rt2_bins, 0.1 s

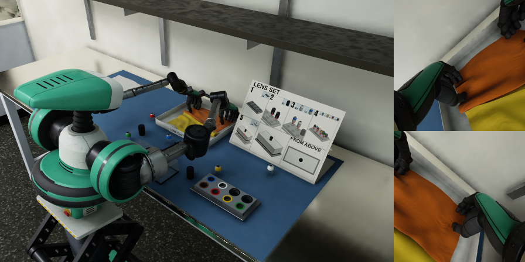R 758 -72 20, 4 7 -100, 99 12 5, 27, tips 15 26 124, 21 68 125, 4 68 125, -13 68 122, -28 70 109. L 743 119 21, 2 -5 -100, -99 12 -2, 31, tips 15 -24 124, 21 -70 125, 4 -71 125, -13 -70 122, -27 -72 110. Base. Camera -394 -919 906, 62 56 -55, 67 -75 0

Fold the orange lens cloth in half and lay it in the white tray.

0 128 128 128 128 128 128 162 128 125 128 128 129 128 128 130 128 128 130 128 128 130 128 128 128 128 128 128 128 146 128 131 128 128 126 128 128 125 128 128 126 128 128 126 128 128 128 128
